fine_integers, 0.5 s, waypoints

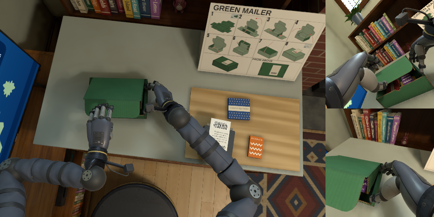R 617 -32 245, -5 58 -81, 100 3 -4, 83, tips 15 -2 125, 21 96 125, 4 96 125, -13 96 121, -28 97 106. L 512 75 346, 62 5 -78, -78 -6 -62, 49, tips 15 -15 124, 21 -79 126, 4 -79 125, -13 -80 122, -27 -81 109. Base. Camera 351 -127 1214, 24 3 -97, 11 -99 0
61704,-3202,24514,-18318,-18722,-5444,8305,1514,-233,12452,2106,9591,12527,393,9553,12517,-1284,9582,12139,-2766,9666,10630,51194,7500,34630,-18998,17519,-6120,4947,1454,-1472,12389,2128,-7892,12573,357,-7946,12505,-1285,-8025,12160,-2703,-8137,10917,0,0,0

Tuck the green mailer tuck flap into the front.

61649,-3251,23254,-18439,-18704,-5299,8106,919,-27,12403,1857,9704,12467,414,9496,12523,-1281,9600,12138,-2727,9731,10583,47609,9724,29836,-17225,15793,-8027,4966,1465,-1439,12392,2130,-7888,12575,354,-7934,12501,-1282,-8039,12162,-2760,-8148,10917,12,1,-2
